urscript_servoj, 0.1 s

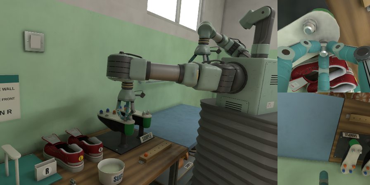R joints 115 22 -75 106 -109 134 132, 379 -59 444, 0 0 -100, 0 100 0, 142, tips 0 -82 147, 71 41 147, -71 41 147. L joints 99 70 -104 109 -120 101 -150, 432 399 185, 0 0 -100, -93 -38 0, 12, tips 0 14 146, 12 -7 146, -12 -7 146. Torso joints 372. Base. Camera -408 834 483, 84 -51 -17, -50 -86 6
servoj([2.0107, 0.3786, -1.3058, 1.8417, -1.9094, 2.3357, 2.2984]) # right
rq_move(0) # right
set_thumb([0.000, -0.082, 0.147]) # right
set_index([0.071, 0.041, 0.147]) # right
set_middle([-0.071, 0.041, 0.147]) # right
servoj([1.7258, 1.2168, -1.8102, 1.9085, -2.0997, 1.7565, -2.6143]) # left
rq_move(234) # left
set_thumb([0.000, 0.014, 0.146]) # left
set_index([0.012, -0.007, 0.146]) # left
set_middle([-0.012, -0.007, 0.146]) # left
set_torso([0.372])
set_base([0.000, 0.000, 0.0000])

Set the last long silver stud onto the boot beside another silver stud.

servoj([2.0108, 0.3792, -1.3053, 1.8426, -1.9092, 2.3358, 2.2987]) # right
servoj([1.7173, 1.2177, -1.7874, 1.9101, -2.1067, 1.7775, -2.4368]) # left
rq_move(255) # left
set_thumb([0.000, 0.013, 0.146]) # left
set_index([0.012, -0.006, 0.145]) # left
set_middle([-0.011, -0.006, 0.146]) # left
set_base([0.000, 0.000, -0.0003])
